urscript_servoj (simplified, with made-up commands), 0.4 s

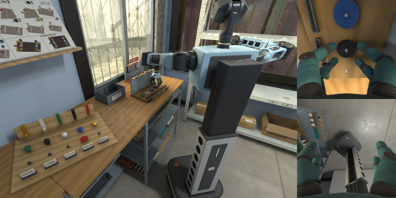R joints 125 84 -113 132 -79 96 1, 348 -301 271, 0 0 -100, -68 -73 0, 112, tips 19 -66 131, 19 66 131, -19 66 131, -19 -66 131. L joints 80 39 -104 71 -91 69 75, 552 257 54, 0 0 -100, 74 67 0, 38, tips 19 27 131, 19 -27 131, -19 -26 131, -19 26 131. Torso joints 822. Base. Camera -705 555 676, 84 -15 -52, -17 -99 0
right: servoj([2.1751, 1.4666, -1.9640, 2.3035, -1.3859, 1.6831, 0.0184])
right: rq_move(0)
right: set_thumb([0.019, -0.066, 0.131])
right: set_index([0.019, 0.066, 0.131])
right: set_middle([-0.019, 0.066, 0.131])
right: set_ring([-0.019, -0.066, 0.131])
left: servoj([1.4016, 0.6817, -1.8078, 1.2371, -1.5896, 1.2005, 1.3074])
left: rq_move(169)
left: set_thumb([0.019, 0.027, 0.131])
left: set_index([0.019, -0.027, 0.131])
left: set_middle([-0.019, -0.026, 0.131])
left: set_ring([-0.019, 0.026, 0.131])
set_torso([0.822])
set_base([0.000, 0.000, 0.0000])

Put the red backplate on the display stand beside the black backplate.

right: servoj([2.1756, 1.4662, -1.9635, 2.3048, -1.3853, 1.6835, 0.0201])
left: servoj([1.5025, 0.8678, -1.7903, 1.4899, -1.5930, 1.2975, 1.0113])
left: rq_move(167)
left: set_thumb([0.018, 0.027, 0.131])
left: set_index([0.019, -0.026, 0.131])
left: set_middle([-0.019, -0.027, 0.131])
left: set_ring([-0.019, 0.027, 0.131])
set_base([0.000, 0.000, -0.0003])
